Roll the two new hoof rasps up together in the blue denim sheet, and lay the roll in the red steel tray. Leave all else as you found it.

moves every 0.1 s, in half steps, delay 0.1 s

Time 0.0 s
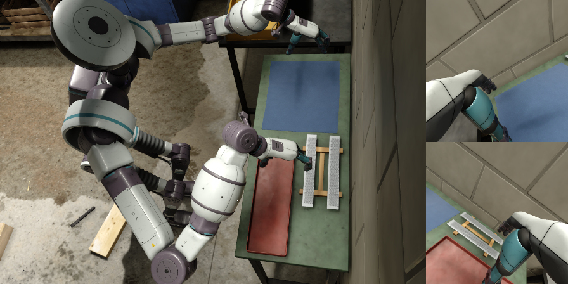C557 R493789397500600500600500491119t521486652i530630654m506630655e404784316 L528802529499600500400499509119t521513652i530370654m506370654e425810588

hold
B495500497
B482501489
B466502479
B457503474
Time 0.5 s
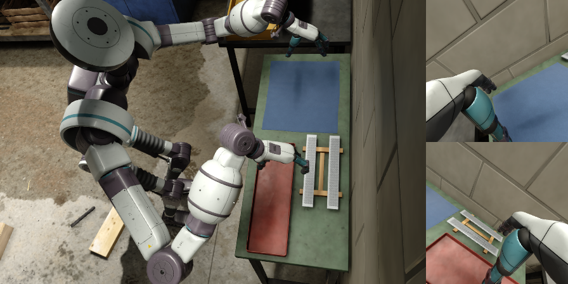C557 R489790394499600500599501489119t521486652i530630654m506630655e399784316 L526804525498600500401498511119t521513652i530370654m506370654e424810587

B457502475
B468501481
B485501491
hold
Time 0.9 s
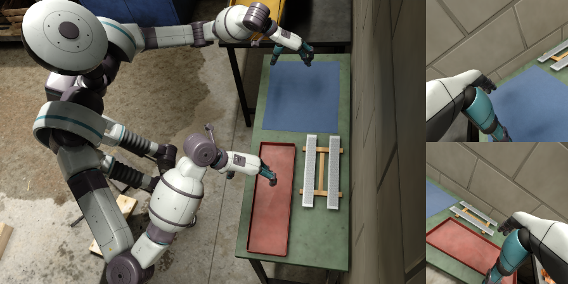C557 R464787386501600500598499483119t521486652i530630654m506630655e371784314 L510801514500600501402500518119t521514652i530370654m506370654e415810583

hold
hold
hold
hold
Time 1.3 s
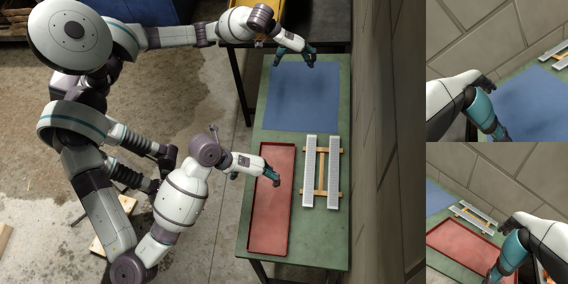C557 R467789387500600500599500483119t521486652i530630654m506630655e370784314 L513803515499600500402499518119t521514652i530370654m506370654e415810583

hold
hold
hold
hold
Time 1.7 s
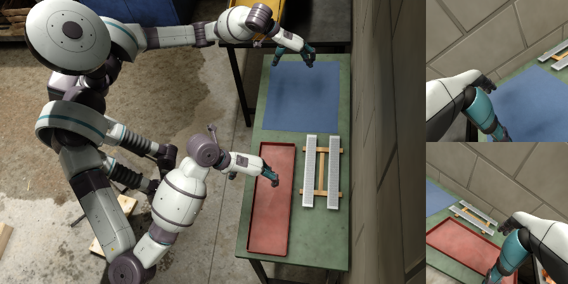C557 R466789387500600500599500483119t521486652i530630654m506630655e370784314 L512803515499600500402499518119t521514652i530370654m506370654e415810583

R511506506t500501500i500499500m500499500 L500498510t500499500i500501500m500501500
R523512513t500504501i500498501 L501498518500498500500t500496501i500503501
R532516518t500518504i500488503m500492500 L504500524t500482504i500512503m500508500
R535518517t500504501i500495501m500497500 L504500527500498500500t500496501i500504501m500503500
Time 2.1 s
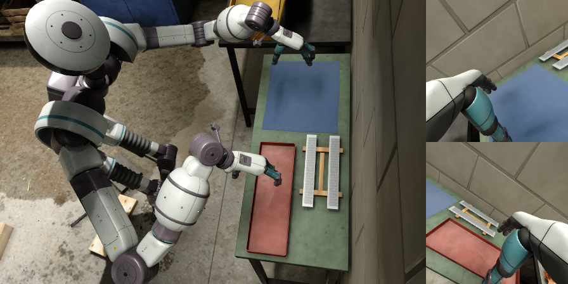C557 R469790388500600500599500483119t521489653i530628654m506629654e372785316 L512802517499600500401499517119t522511653i530373654m506371654e415810584

R532518518t500501500i500497500m500496500 L503498525i500502500m500504500
R530518516t500501500i500501500 L501498521500498500500t500499500i500499500m500501500
R532516518500500497500t500516502i500491502m500494500 L501498521t500502499i500499499
R533518516t500500499i500499499m500498500 L501500524500498500500t500498499i500502499m500504500
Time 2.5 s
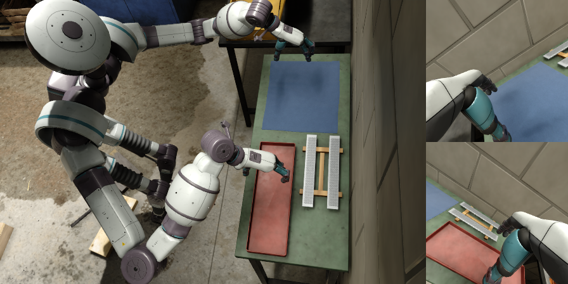C557 R477794392500600500599500483106t521496654i530622656m506624654e378788320 L513802522499600500401499515108t522505654i530377656m506376654e413809586

R534518519t500498498i500500498m500496500 L503500525t500498499m500505500
R532516518t500496498i500503498m500495500 L501500524500498500500t500496500i500504500m500505500
R532516518t500502500i500497500 L503498522i500502500m500501500
R533516516t500505500i500494500m500495500 L503498522t500489501i500508501m500504500
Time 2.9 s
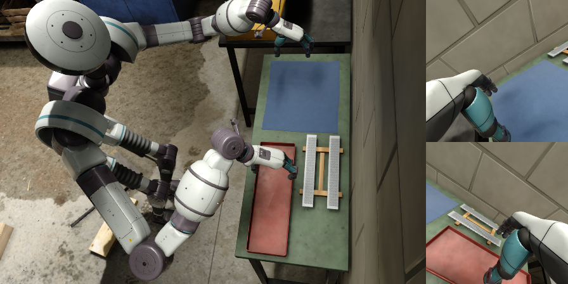C557 R484798396501600500599499483099t521499653i530619654m506618654e383790324 L513802528499600500401499514101t522502653i530381655m506381654e411808589

R533518516t500505500m500495500 L504498524500498500500t500499500i500501500m500501500
R532518518i500496500m500495500e520514523 L503498525t500498500i500503500m500505500
R532518518500500497500t500504500i500495500m500495500e520514523 L501498524500498500500t500499499i500502499m500505500
R532516518t500508500i500494500m500498500e520512523 L501498524i500503500m500505500
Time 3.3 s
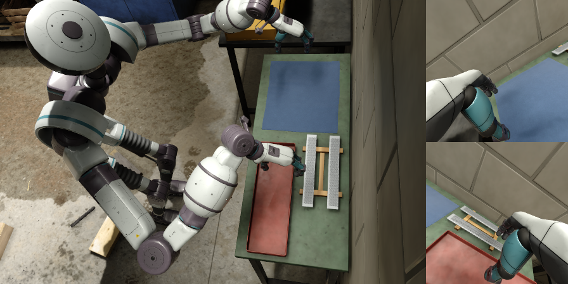C557 R491802399501600500599499483087t521504653i530613655m506612654e388792329 L514801533499600500401499513093t522498654i530385655m506385654e410807592

R530518516498500499500t500501500i500499500m500499500 L503500522500498500500t500496500i500504500m500505500
R533516516t500501500i500498500m500496500 L503498522t500493500i500505500m500503500
R532518518t500503500i500495500m500495500 L503500522500498500500t500482500i500513500m500506500
R532516518i500495500m500495500 L503498525t500499500i500501500m500502500
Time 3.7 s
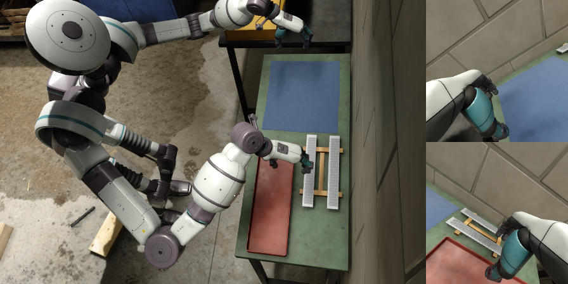C557 R498806403501600500598499483080t521508653i530608655m506608654e393794334 L514801538499600500401499512080t522491653i530391655m506390654e408806594

R533516516t500504500i500495500m500495500 L501498524500498500500t500501500i500501500m500504500
R532516518500500497500t500504500i500495500m500495500 L501498524t500503500i500501500m500505500
R530518516t500504500i500495500m500495500 L503498522498498499500t500498500i500504500
R530520514t500504500i500495500m500495500 L503498522t500492500i500505500m500502500
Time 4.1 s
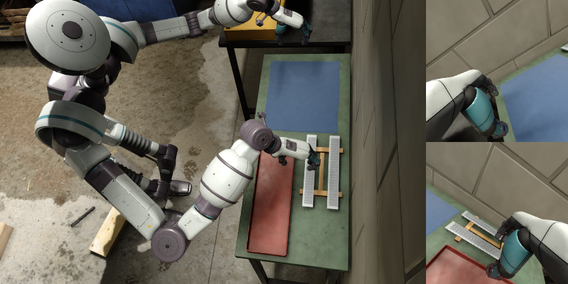C557 R505809407502600500599498483068t522513653i530601655m506602655e397794339 L515801543499600500401499511072t522488653i530396655m506396654e406805596

R527520514t500504500i500495500m500495500 L503500522500498500500t499500500i500501500m500501500
R527524511t500504500i500496500m500496500 L503500525t500498500i500503500m500504500
R527530508t500504500 L503498525501498498500t500498500i500504500m500505500
R527536508i500497500e505518519 L503498522t500496500i500505500m500505500
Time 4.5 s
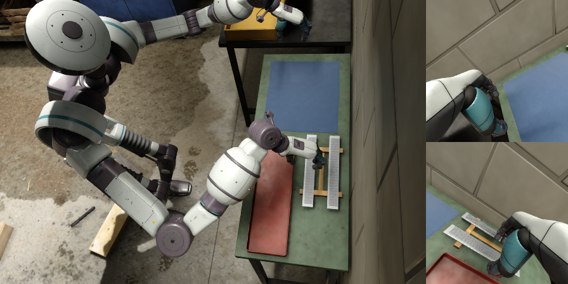C557 R512814410502600500598498483057t522518653i530596655m506596655e401795343 L516800548500600500400500509065t521484653i530399655m506399655e405804598

R522538505t500511499i500492499m500496499 L501498521500498500500t500496500i500505500m500504500
R516534500t500501500i500501500m500499500 L502498520t500497500m500502500
R508520499i500503500 L501498511500498500500t501486498i500509499m500505499
Rm500502500 Lt500499500i500501500m500501500
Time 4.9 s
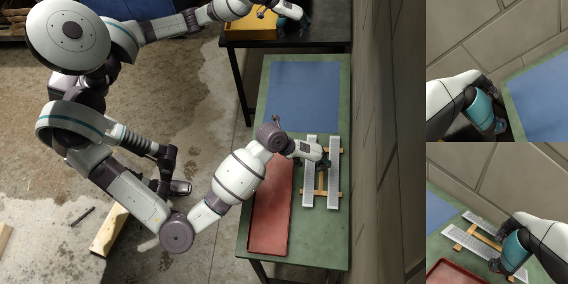C557 R516822410502600500598498483049t522524653i530593654m506594654e401798346 L516800553500600500400500508055t522480653i530405655m506404655e403804600

Li500498500
hold
R500502500
R502512501
